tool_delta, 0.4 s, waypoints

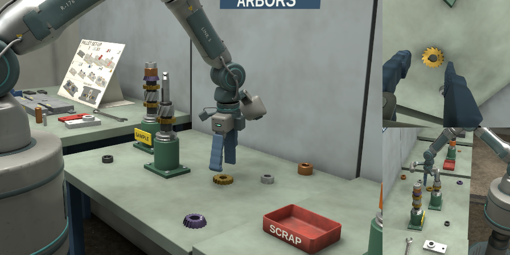R 109 418 1210, 4 100 7, 52 -9 85, 71. Base. Camera 473, 0 26 97, 100 0 0

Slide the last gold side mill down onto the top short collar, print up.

R502495544 B500500500
